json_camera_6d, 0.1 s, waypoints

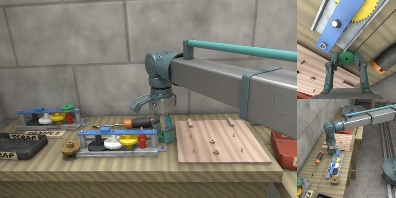R 45 113 765, 5 94 35, -59 -25 77, 43. Base. Camera 381, -5 -94 -35
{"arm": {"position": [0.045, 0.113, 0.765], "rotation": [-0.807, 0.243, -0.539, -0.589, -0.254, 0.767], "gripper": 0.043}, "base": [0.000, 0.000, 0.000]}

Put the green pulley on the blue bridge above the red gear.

{"arm": {"position": [0.045, 0.106, 0.763], "rotation": [-0.807, 0.243, -0.539, -0.589, -0.254, 0.767], "gripper": 0.034}, "base": [0.000, 0.000, 0.000]}
